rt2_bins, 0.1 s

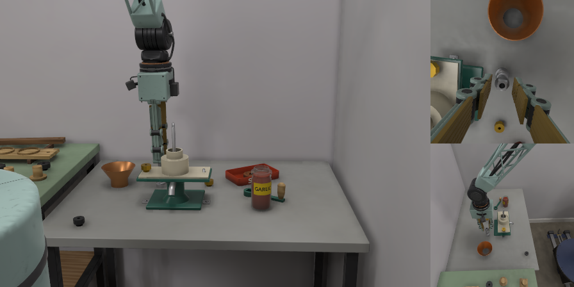R 572 -726 105, 0 0 -100, 69 -72 0, 39. Base. Camera -550 45 512, 72 -64 -27, -66 -75 -1

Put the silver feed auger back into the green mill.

0 128 128 128 128 128 128 254 128 128 128
